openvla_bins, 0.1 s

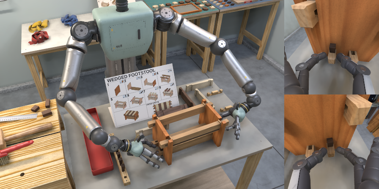R 64 279 1316, 87 20 45, 27 58 -77, 21, tips 0 -20 144, 23 96 135, 0 19 147, -23 94 136. L 440 173 1428, -79 60 -9, -47 -50 73, 23, tips 0 21 145, 23 -102 129, 0 -20 146, -23 -102 129. Base. Camera 1995, -3 -76 -65

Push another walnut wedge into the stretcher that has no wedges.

126 129 127 128 128 128 46 128 127 129 128 129 127 128 128 128 128 129 127 128 128 128 128 128 128 46 128 128 128 128 128 128 128 128 128 128 128 128 128 128 128
